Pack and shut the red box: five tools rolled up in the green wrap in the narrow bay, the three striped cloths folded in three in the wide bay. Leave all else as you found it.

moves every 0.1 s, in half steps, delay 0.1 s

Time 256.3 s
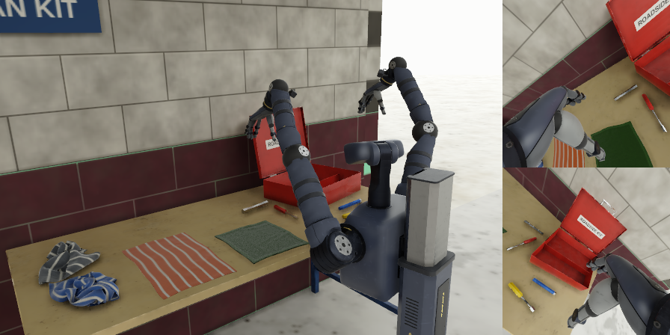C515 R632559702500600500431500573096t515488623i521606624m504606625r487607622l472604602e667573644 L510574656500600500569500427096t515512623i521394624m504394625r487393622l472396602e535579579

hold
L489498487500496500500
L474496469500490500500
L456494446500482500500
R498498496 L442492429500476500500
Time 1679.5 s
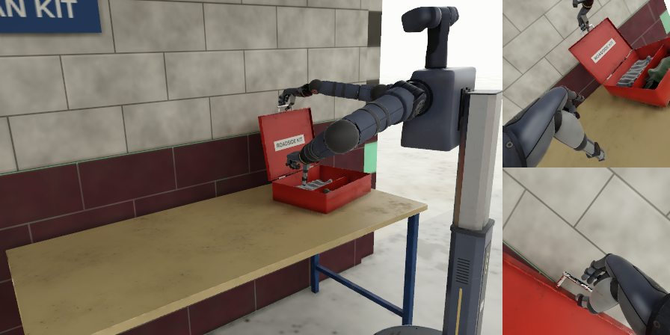C515 R541559792459583539440444557028t515525624i521568625m504568625r487568622l473571610e650543731 L543610641487590541527543414072t515512623i515395624m507456574r490460567l479461560e560552524

R500500500
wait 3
Rt500504500i500496500m500496500r500495500l500496500
Rt500505500i500495500m500495500l500495500
Rt500505500i500495500m500495500r500494500l500495500
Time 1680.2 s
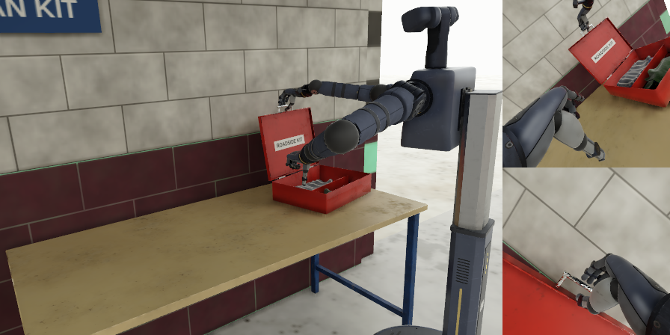C515 R540559792459582539440443557026t515526624i521567625m504567625r487567622l473570610e649543731 L543610641487590541527543414072t515512623i515395624m507456574r490460567l479461560e560552524

Rt500504500i500495500m500495500r500494500l500494500
Rt500504500i500495500m500495500r500494500l500494500
Rt500504500i500495500m500495500r500494500l500494500
Rt500504500i500494500m500495500r500494500l500494500
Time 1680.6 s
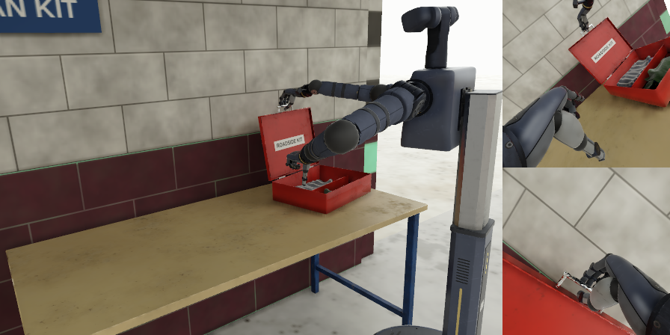C515 R540559792459582539440443557013t515532624i521560626m504560626r487559622l472562610e649543731 L543610641487590541527543414072t515512623i515395624m507456574r490460567l479461560e560552524

Rt500504500i500494500m500494500r500494500l500494500
Rt500505500i500494500m500494500r500499499l500495499
Rt500505500i500495500
Rt500502500i500497499m500499499r500498499l500497500
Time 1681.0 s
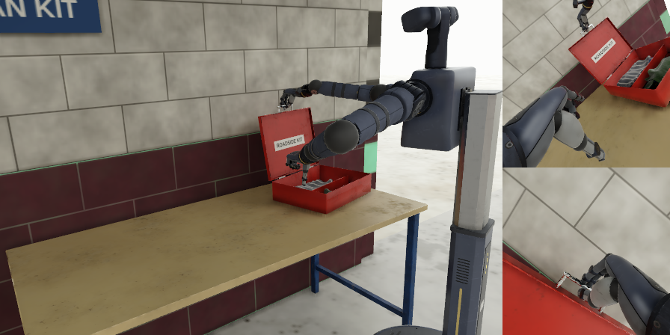C515 R540559792459582539440443557002t515537625i521554626m504553626r487555623l472555609e649543731 L543610641487590541527543414072t515512623i515395624m507456574r490460567l479461560e560552524

Rt500507497i500494497m500498498r501498499l501500500
Rt501514495i499490496m500497498r501497499l501499500
Rt502518493i499489496m500495498r501496499l501498499
Rr500497499l500498499
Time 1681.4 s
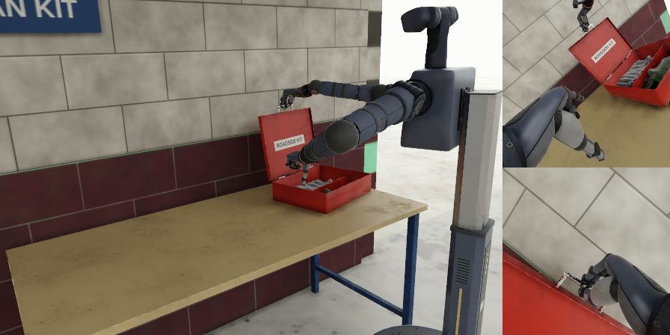C515 R540559793459583539440444557000t515539624i521552626m504551625r488555622l472554609e649543731 L543610641487590541527543414072t515512623i515395624m507456574r490460567l479461560e560552524

Ri499489495
R506496494r500497499e510496506
R512496488i499489496e518498513
R520494482
R526492476497500501500
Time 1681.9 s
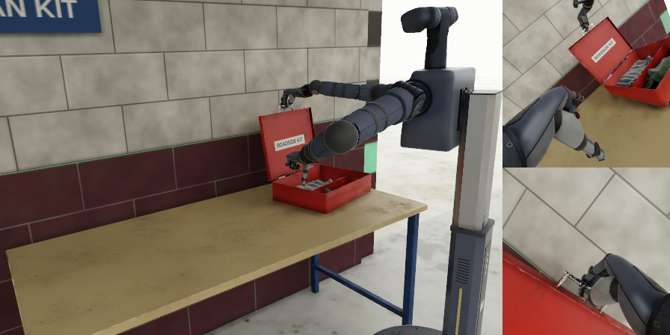C515 R541559792459582539440443557000t515540624i521552625m504550625r487554622l472554609e651543732 L543610641487590541527543414072t515512623i515395624m507456574r490460567l479461560e560552524

R531492472
R534492467498502499500
R539494462
R543496458498500499500
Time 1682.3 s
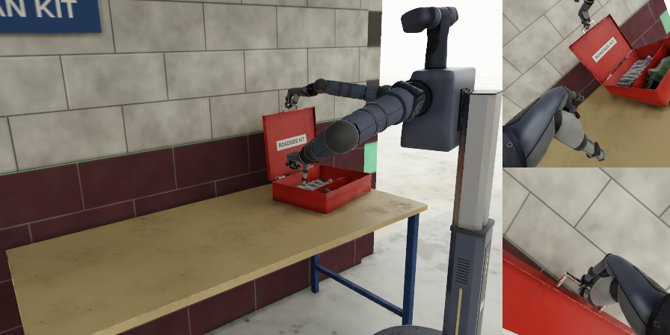C515 R547558786460583539440444557000t516540624i522552626m504550625r487554622l472553609e659545736 L543610641487590541527543414072t515512623i515395624m507456574r490460567l479461560e560552524

R546496458
R546498458e548504517
R544502457497500498500
R544504457
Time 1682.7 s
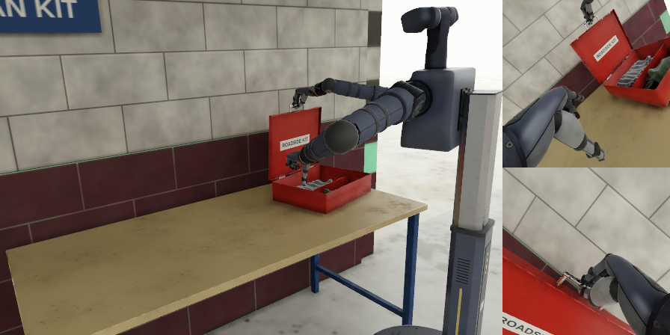C515 R556558777461583539440445557000t516540624i522552626m504550625r487553622l472553609e670547740 L543610641487590541527543414072t515512623i515395624m507456574r490460567l479461560e560552524

R543506458
R543508458496500500500
R543510458
R543510458
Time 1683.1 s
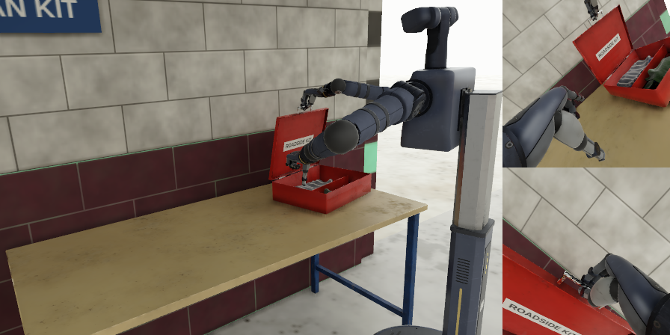C515 R565559768462584538439446558000t516539624i522551626m504550625r487553622l472553608e678549742 L543610641487590541527543414072t515512623i515395624m507456574r490460567l479461560e560552524

R542512460498498499500t502517493m500499499l501500500e536500505
R542514460497498498500
R543516458
R543518458
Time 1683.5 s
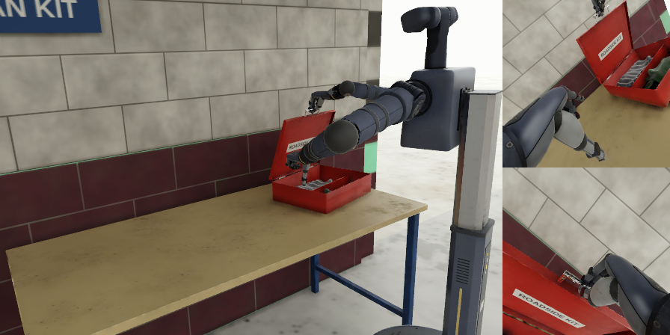C515 R574563760462585537438448559000t516540624i522551626m504549624r487553622l473554609e686550743 L543610641487590541527543414072t515512623i515395624m507456574r490460567l479461560e560552524

R542518460498500499500
R541520462497500498500
R540522461
R540524461
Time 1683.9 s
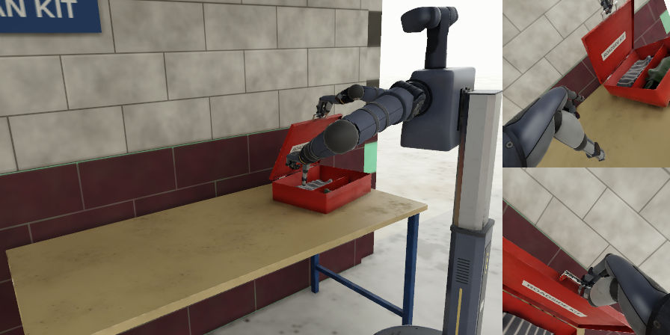C515 R583568752463586536438449559000t516540624i522551626m504549624r487552621l473554609e693553743 L543610641487590541527543414072t515512623i515395624m507456574r490460567l479461560e560552524

R540526461498500499500e524504498
R539528462i498489495m500500501l500499500
R539530462498500499500
R539532462497500498500m500497498l499499500
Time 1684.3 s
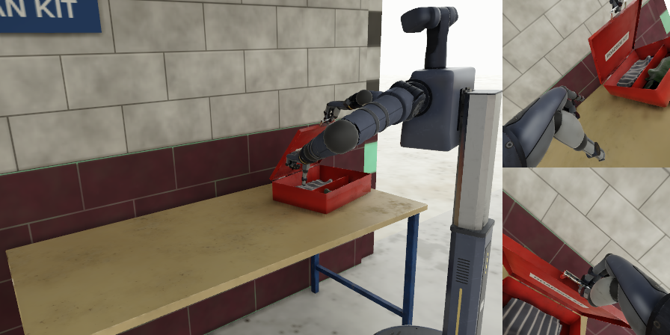C515 R591574744464586535437450559000t516540624i521551625m504549624r487552621l473554609e699555743 L543610641487590541527543414072t515512623i515395624m507456574r490460567l479461560e560552524

R538534464
R537534466
R536536468498500499500m500499500l500497499
R536538468
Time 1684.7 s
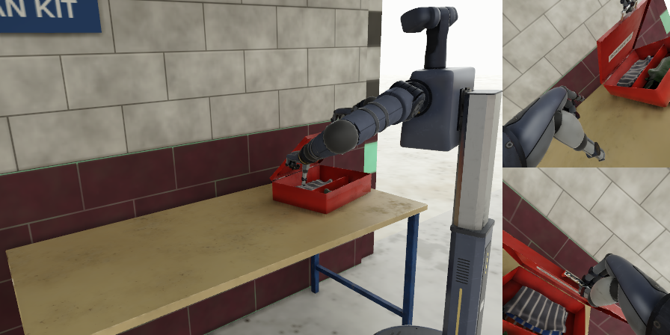C515 R598583737465587534437451560000t515540624i520551625m504548624r487552621l472555609e704558741 L543610641487590541527543414072t515512623i515395624m507456574r490460567l479461560e560552524

R533540468e520512493
R533542468499500502500e518512492
R532544470
R531546472501500503500
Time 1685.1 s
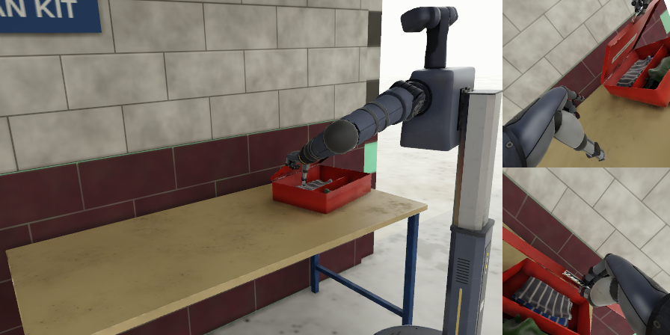C515 R604592731465587534437451560000t515540624i521551625m504549624r487552621l472554609e708561739 L543610641487590541527543414072t515512623i515395624m507456574r490460567l479461560e560552524

R530548473
R528550472501502503500
R527550474501502503500m500498499
R526550476501500503500
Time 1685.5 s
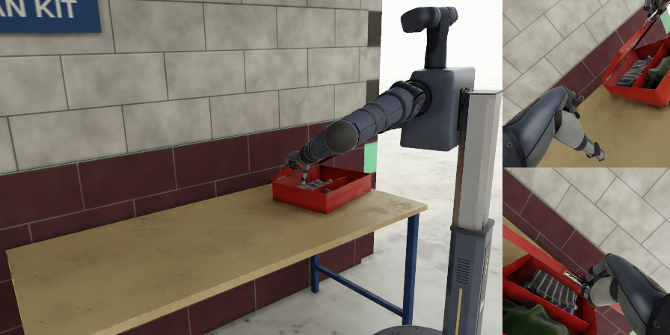C515 R609603726464586535437450559000t516540624i520551625m504549624r487552621l472554609e712567737 L543610641487590541527543414072t515512623i515395624m507456574r490460567l479461560e560552524

R522548478501500503500e511516490
R520546482501500503500
R516540484501500503500
R515536486501500503500
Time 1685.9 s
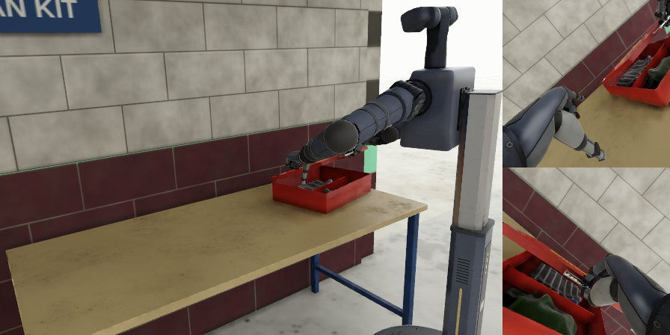C515 R613613723462585537438447559000t516540624i520551625m504549624r487552622l472554609e714571734 L543610641487590541527543414072t515512623i515395624m507456574r490460567l479461560e560551524

R514530488501500503500
R512526488501500503500
R511520490501500503500
R509512493
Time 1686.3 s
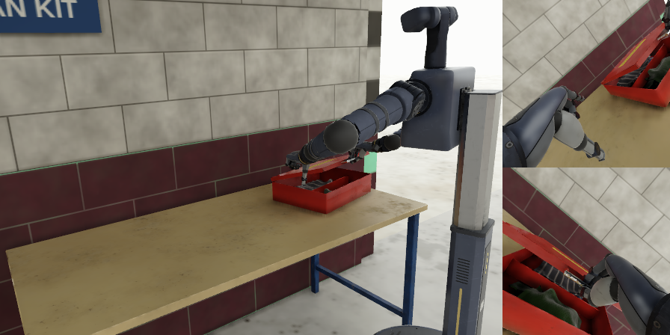C515 R615620721461584538439445558000t516540624i520551625m504549624r487552622l472554609e715574732 L543610641487590541527543414072t515512623i515395624m507456574r490460567l479461560e560552524

R506508494
R506504494t501516494m501497498r500499500l500498500
hold
hold
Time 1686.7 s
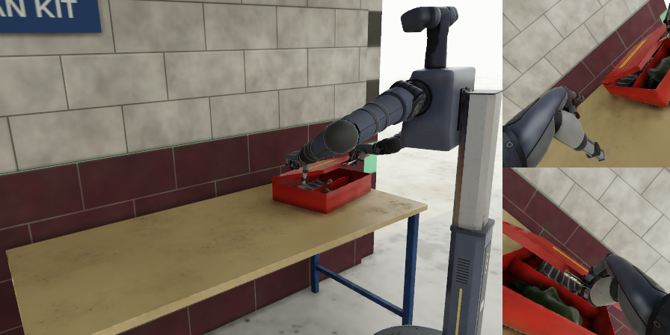C515 R615621720460583538440445557000t515540624i521551625m504548624r487553622l472554609e715575732 L543610641487590541527543414072t515512623i515395624m507456574r490460567l479461560e560552524

R502500497t502524489i499485494m500496498r500498499l500497499
R501500498t503527487i499484493m500495497r500497499l500496499
R499500502t503528486i499483492m500494497
R495500504i499483492
R491500507t504529486
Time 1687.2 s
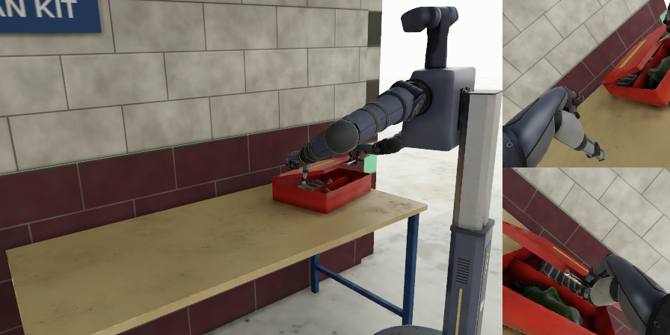C515 R615621721460584538439445557000t515540624i520550625m504547623r487551622l472553609e715575732 L543610641487590541527543414072t515512623i515395624m507456574r490460567l479461560e560552524

R490500508
R488500512
R485500514i499485493r501497499
R485498514l501496499
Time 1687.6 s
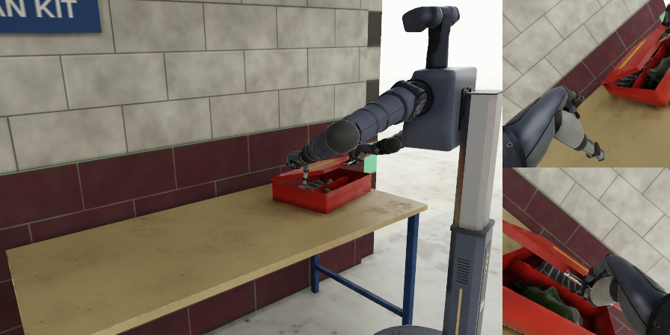C515 R614622721461584538439445557000t515540624i520548625m504546623r487550621l471553609e714575732 L543609641487590542527544414072t515512623i515395624m507456574r490460567l479461560e560552524

R487496511l501498500
R487496513i498485493
R486498512r500499500l501499500
R484500516e487496506
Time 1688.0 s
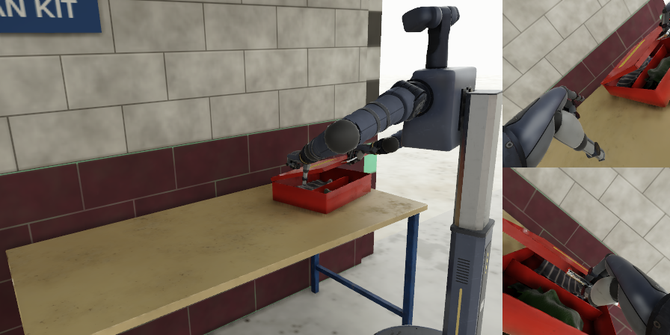C515 R613621722460584538440445558000t515542623i521549625m504545623r488547620l472550609e714575732 L543609641487590542527544414072t515512623i515395624m507456574r490460567l479461560e560552524

R483502518
R479502520i499485493r500499500
R478502522
R476502525t505529486
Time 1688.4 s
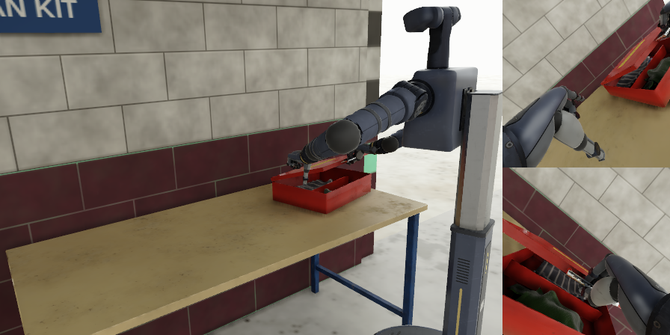C515 R612621723460583538440445558000t514541624i520547624m504543622r488546620l473549609e713575733 L544609640487590542527544414072t515512623i515395624m507456574r490460567l479461560e560552524

R475504527r500499500
R471506529
R471508529i500486493
R471508529r500499500
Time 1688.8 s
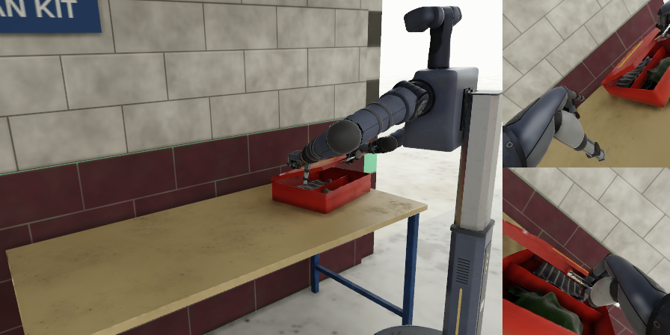C515 R611620724460583538440445558000t514540624i519546624m504542621r488545620l473549609e712575733 L544609640487590542527544414072t515512623i515395624m507456574r490460567l479461560e560552524

R474508529
R475506527
R475508527r500499499
R474508529
